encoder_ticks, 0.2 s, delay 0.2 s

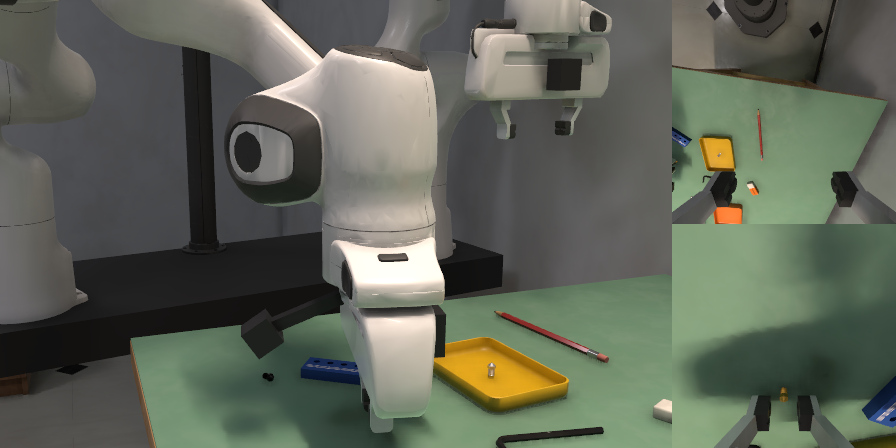R joints 4 48 15 85 -15 49 -43, 743 -154 24, 0 0 -100, -93 37 0, 22. L joints 16 -3 2 130 0 54 18, 543 197 225, 0 0 -100, 0 100 0, 80. Camera 1219 -450 294, -86 47 -21, 48 88 0
2099,2594,2223,3020,1874,2602,1554,22,2233,2009,2075,3525,2050,2658,2258,80

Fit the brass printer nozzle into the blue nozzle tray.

2098,2597,2223,3024,1876,2594,1556,22,2233,2009,2074,3525,2050,2658,2258,80
